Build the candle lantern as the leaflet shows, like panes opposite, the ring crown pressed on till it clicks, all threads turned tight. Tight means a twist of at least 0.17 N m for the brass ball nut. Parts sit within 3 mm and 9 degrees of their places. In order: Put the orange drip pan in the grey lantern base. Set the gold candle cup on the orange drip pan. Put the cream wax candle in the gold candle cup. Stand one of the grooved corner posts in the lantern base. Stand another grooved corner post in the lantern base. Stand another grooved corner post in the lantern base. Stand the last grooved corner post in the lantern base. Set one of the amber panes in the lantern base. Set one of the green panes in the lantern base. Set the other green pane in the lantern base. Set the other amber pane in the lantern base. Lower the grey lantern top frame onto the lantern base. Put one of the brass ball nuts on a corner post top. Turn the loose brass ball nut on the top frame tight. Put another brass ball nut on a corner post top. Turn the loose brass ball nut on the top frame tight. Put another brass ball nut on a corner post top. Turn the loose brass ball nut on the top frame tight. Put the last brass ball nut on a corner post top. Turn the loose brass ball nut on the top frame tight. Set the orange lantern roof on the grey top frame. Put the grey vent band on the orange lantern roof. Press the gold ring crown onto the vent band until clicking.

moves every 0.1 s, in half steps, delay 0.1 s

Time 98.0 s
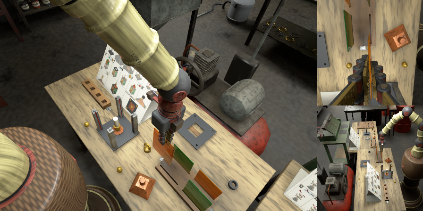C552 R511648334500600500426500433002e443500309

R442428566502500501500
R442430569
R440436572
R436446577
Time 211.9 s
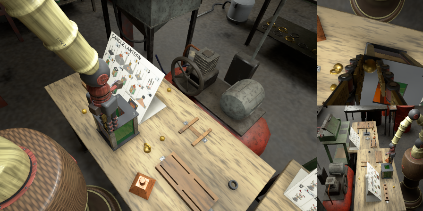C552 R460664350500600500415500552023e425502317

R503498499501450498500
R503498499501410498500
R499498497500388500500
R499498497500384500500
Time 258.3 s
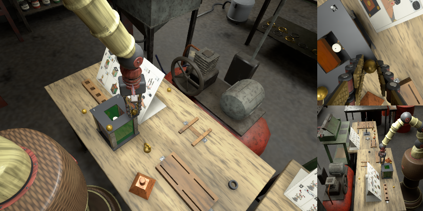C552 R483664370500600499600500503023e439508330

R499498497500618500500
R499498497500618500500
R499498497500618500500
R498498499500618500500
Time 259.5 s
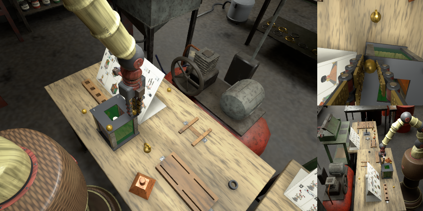C552 R483664370500600501423500436023e440508329

R500498500498618499500
R500498500500618500500
R501498498500618500500
R501498498500610500500
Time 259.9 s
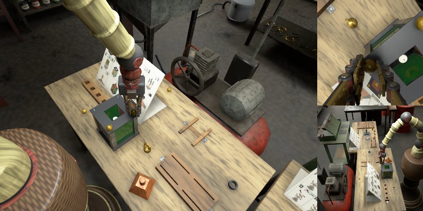C552 R483664370500600500401500513023e440508330

R501498498500572500500
R501498498501530498500
hold
hold
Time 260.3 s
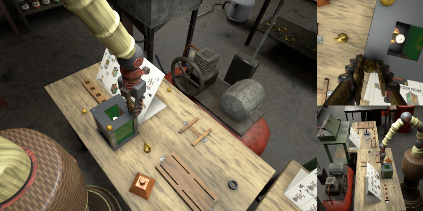C552 R483664370500600500415500553023e439508330

R501498498500496500510
R501498498500486500508
R501498498500450500500
R501498498501410498500
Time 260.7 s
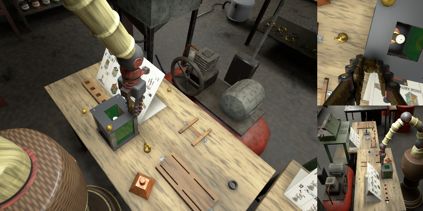C552 R483664370500600500412500547024e440508330

R499496497502388501500
R497496496502384501500
R499496497500384500500
R497498496500384500500
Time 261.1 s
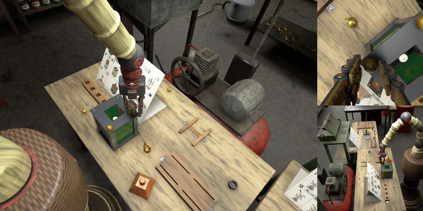C552 R483664370500600501404500473033e440508330

R499496497500382500500
R499498497502382501500
R499498497502384501500
R499498497502384501500
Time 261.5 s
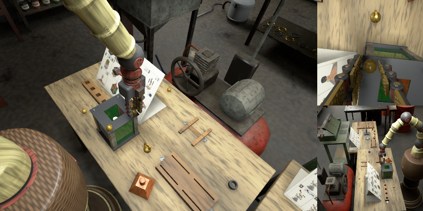C552 R483664370499600500454500411031e440508330

R499496497500384500500
R498496499500384500500
R498496499500384500500
R499498497502382501500
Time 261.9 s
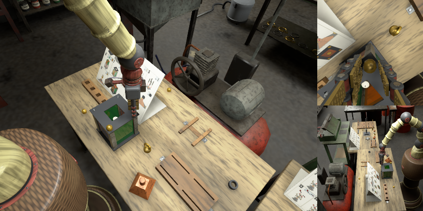C552 R483664370499600500533500406031e440508330

R501498498502382501500
R501498498500384500500
R499496497500384500500
R499496497500384500500
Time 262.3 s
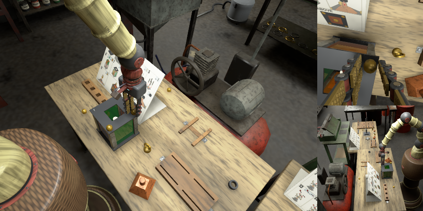C552 R483664370499600499592500460031e440509330

R498496499502384501500
R498498499502384501500
R499498497503384499500
R499498497501382498500
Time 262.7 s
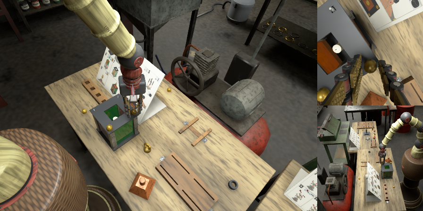C552 R483664370500600499592501539031e439508330

R499496497500382500500
R498496499500384500500
R501496498502384501500
R499498497502384501500
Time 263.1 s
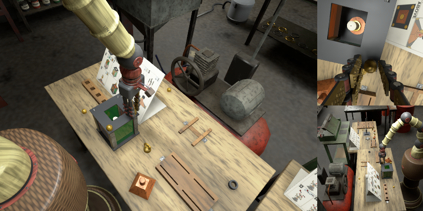C552 R483664370501600500535500594031e439508330

R499498497500384500500
R499498497500390500489
R498496499500426500500
R499496497500472500500
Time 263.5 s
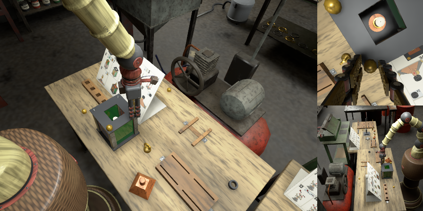C552 R483664370501600500459500591031e439508330

R499496497500536500500
R499498497500586500500
R499498497501612498500
R499498497500618500500
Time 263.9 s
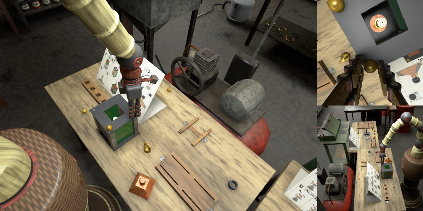C552 R483664370500600500489500599024e439508330

R499498497500618500500
R499498497500618500495
R499498497498618499500
R499498497498618499500
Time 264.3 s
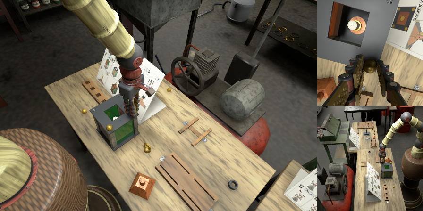C552 R483664370501600500566500575023e439508330

R499498497499618502500
R499498497499618502500
R499498497500618500500
R499498497500618500500
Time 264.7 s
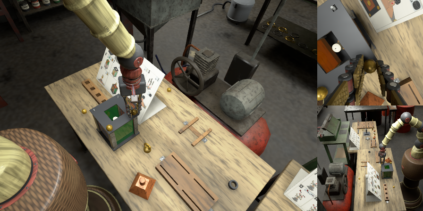C552 R483664370500600499600500503023e439509330

R499498497500618500500
R499498497500618500500
R499498497500618500500
R498498499500618500500
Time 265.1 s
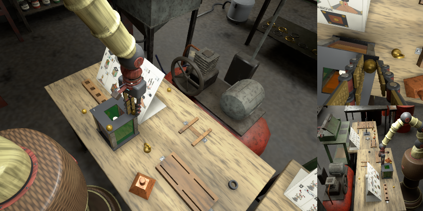C552 R483664370500600500570500428023e440509330

R498498499500618500500
R498498499500618500500
R498498499500618500500
R498498499500618500500
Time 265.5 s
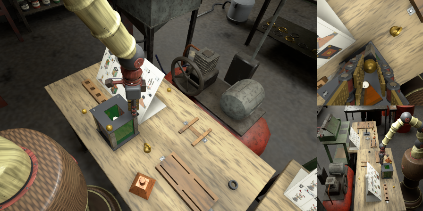C552 R483664370499600500495500400023e440508329

R498498499500618500500
R498498499500618500500
R498498499500618500500
R500498500498618499500
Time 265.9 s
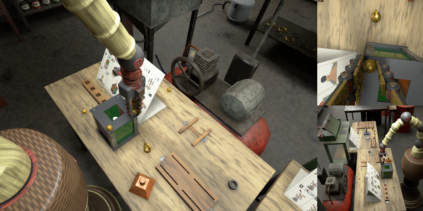C552 R483664370500600501423500436023e439508329

R500498500498618499500
R501498498500618500500
R501498498500618500500
R501498498500610500500
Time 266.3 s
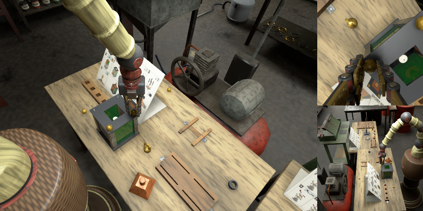C552 R483664370500600500401500513023e440508330

R501498498500572500500
hold
hold
R501498498501500498500
